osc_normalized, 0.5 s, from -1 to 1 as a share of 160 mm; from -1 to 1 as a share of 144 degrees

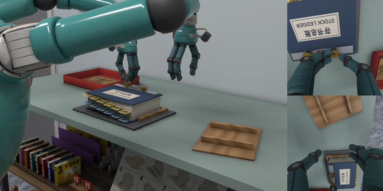R 509 -371 173, 0 0 -100, -100 0 0, 69, tips 0 -43 146, 12 43 146, -12 43 147. L 536 -97 112, 0 1 -100, 16 99 1, 17, tips 0 18 146, 12 -16 146, -12 -17 147. Base. Camera -376 -979 406, 72 63 -28, 66 -75 1

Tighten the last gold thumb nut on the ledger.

[0.000, 0.000, 0.000, 0.000, 0.000, 0.000, -0.10, 0.000, 0.000, 0.000, 0.000, 0.000, 0.000, 0.000, 0.000, 0.000, -0.002, -0.001, -0.003, -0.001, -0.002, 0.131, 0.72, 0.000, 0.000, 0.000, 0.000, 0.000, 0.000, 0.000, 0.000, 0.000, 0.000, 0.000, 0.000]
